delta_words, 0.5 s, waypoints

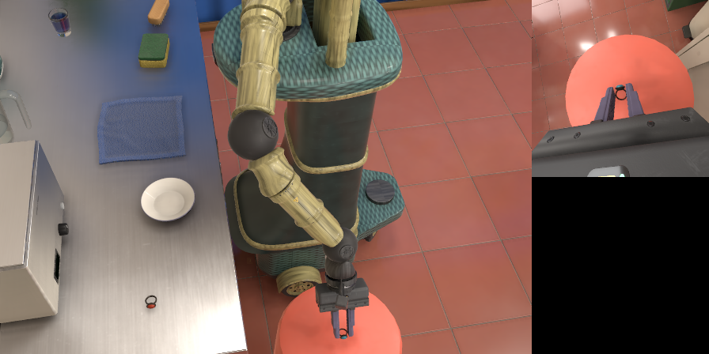R 165 1300 574, 7 86 -50, -99 0 -15, 20. Camera 1910, -1 79 62, 100 1 0

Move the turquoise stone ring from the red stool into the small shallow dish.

R left 23 up 183 away 8 tipaway 1 cw 6 close 9
